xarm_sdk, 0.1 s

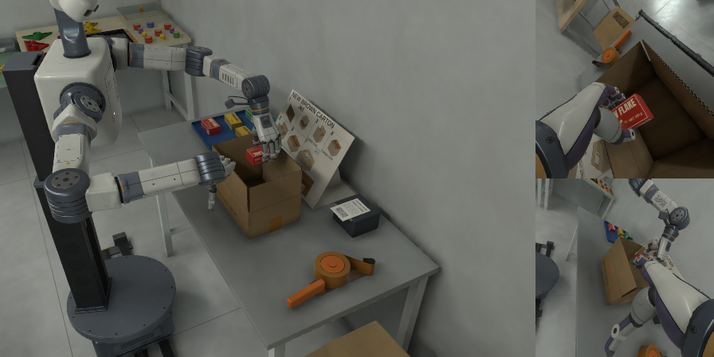R 430 -353 283, 3 17 -98, 20 96 17, 96, tips 15 -36 106, 21 130 107, 4 131 108, -13 130 104, -31 125 83. L 594 -93 232, -7 20 -98, -35 91 21, 51, tips 15 -15 125, 21 -81 125, 4 -81 125, -12 -80 122, -28 -78 109. Base. Camera 428 -1485 1154, 11 80 -59, 99 -13 0
right.set_servo_cartesian([429.8, -352.6, 283.3, 170.0, -0.4, 168.1])
right.set_gripper_position(850)
right.move_thumb(14.7, -36.1, 106.3)
right.move_index(21.1, 130.1, 107.1)
right.move_middle(3.5, 130.7, 108.1)
right.move_ring(-12.7, 130.3, 104.3)
right.move_little(-30.8, 125.1, 83.3)
left.set_servo_cartesian([593.5, -92.7, 231.5, 167.9, 0.0, -159.2])
left.set_gripper_position(449)
left.move_thumb(15.1, -14.9, 124.5)
left.move_index(21.1, -80.6, 125.4)
left.move_middle(4.2, -80.7, 125.4)
left.move_ring(-12.1, -80.0, 121.6)
left.move_little(-27.6, -77.5, 109.4)
base.move(0.0, 0.0, 0.0)

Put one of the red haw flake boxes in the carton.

right.set_servo_cartesian([430.0, -351.2, 283.4, 170.0, -0.4, 168.1])
right.move_thumb(14.6, -36.2, 106.2)
right.move_index(21.0, 130.3, 107.2)
right.move_middle(3.6, 130.8, 108.4)
right.move_little(-30.8, 125.2, 83.3)
left.set_servo_cartesian([594.1, -90.8, 164.5, 168.4, 0.1, -159.0])
left.set_gripper_position(321)
left.move_thumb(14.8, -36.9, 120.5)
left.move_index(20.9, -68.4, 123.8)
left.move_middle(4.3, -73.1, 124.2)
left.move_ring(-12.6, -76.6, 120.9)
left.move_little(-27.5, -77.2, 109.4)
